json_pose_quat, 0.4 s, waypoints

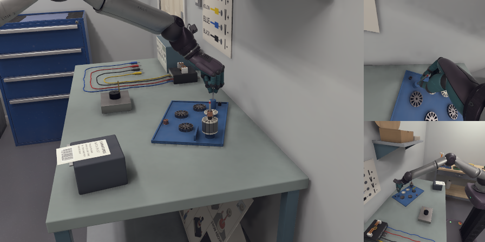R 814 40 75, 11 13 -99, 76 -65 0, 0, tips 15 38 124, 17 53 125, 6 44 71, -10 40 63, -21 39 57. Base. Camera 386 -955 469, 27 86 -42, 95 -32 -4
{"arm": {"position": [0.814, 0.040, 0.075], "rotation": [0.034, -0.906, -0.415, -0.079], "gripper": 0.000, "thumb": [0.015, 0.038, 0.124], "index": [0.017, 0.053, 0.125], "middle": [0.006, 0.044, 0.071], "ring": [-0.010, 0.040, 0.063], "little": [-0.021, 0.039, 0.057]}, "base": [0.000, 0.000, 0.000]}

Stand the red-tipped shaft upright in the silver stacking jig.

{"arm": {"position": [0.815, 0.040, 0.083], "thumb": [0.015, 0.044, 0.123], "index": [0.017, 0.049, 0.124], "middle": [0.006, 0.044, 0.069], "ring": [-0.010, 0.041, 0.061], "little": [-0.021, 0.040, 0.056]}}
